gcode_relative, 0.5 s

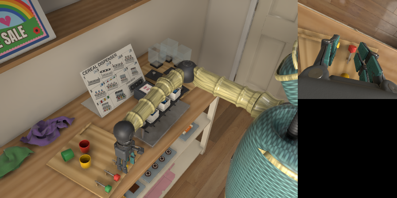R 598 224 129, -1 -1 -100, -8 100 -1, 48. Base. Camera 94 795 1229, 42 -61 -67, -81 -59 3

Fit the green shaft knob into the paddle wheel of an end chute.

G91 G1 X9.0 Y92.0 Z-31.5 A0.1 B0.1 C1.2 S48.3
